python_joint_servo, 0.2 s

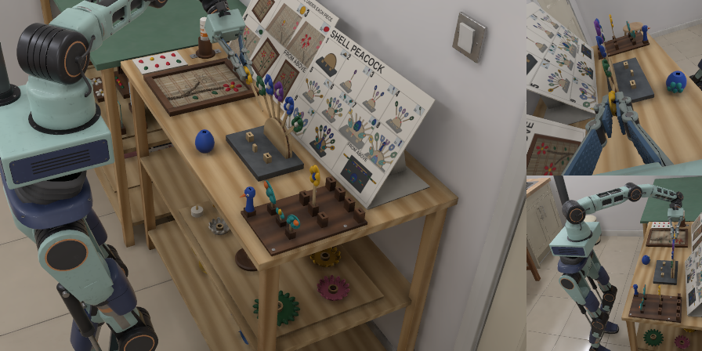R joints -40 83 4 35 -46 106 -43, 552 204 133, 0 -87 -50, -100 0 -1, 8. Torso joints 430. Base. Camera -171 -1305 1066, 37 70 -61, 89 -45 2
arm.servo_j([-0.691, 1.452, 0.062, 0.608, -0.809, 1.852, -0.743])
arm.gripper.move(0.008)
torso.move(0.430)
base.move(0.000, 0.000, 0.000)

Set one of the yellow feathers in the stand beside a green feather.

arm.servo_j([-0.689, 1.447, 0.062, 0.615, -0.808, 1.847, -0.743])
arm.gripper.move(0.000)
